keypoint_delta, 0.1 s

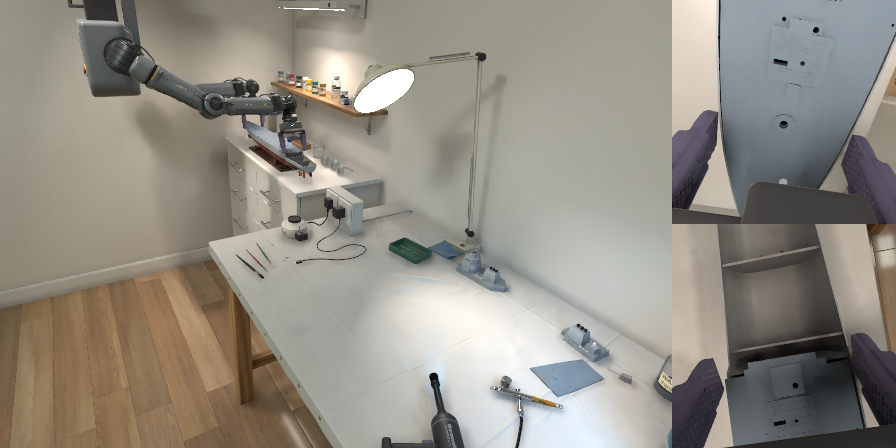R -168 564 1913, 19 93 -32, -86 -1 -51, 94. L -434 569 2354, 0 100 1, -86 0 -51, 94. Base. Camera 1496, 2 44 90, 100 -5 0

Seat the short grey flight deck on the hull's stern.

R498490499502499502502500501 L499490500501501499501500499 B500500500
